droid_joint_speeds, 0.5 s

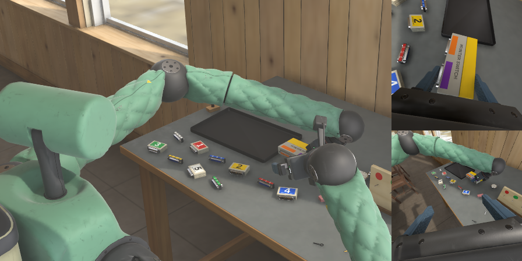R joints 43 52 -12 141 -96 74 8, 574 -185 302, 49 73 -47, 85 -52 7, 110. L joints 100 10 -113 71 79 -105 -37, 929 51 58, 10 66 -74, 99 -10 5, 74. Torso joints 526. Camera -425 -946 1080, 59 65 -48, 71 -70 -7

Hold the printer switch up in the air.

[0.00, -0.01, -0.01, -0.03, 0.01, 0.01, 0.04, 0.35, 0.15, 0.22, 0.04, 0.54, -0.27, 0.38, -0.16, 0.42, 0.000]
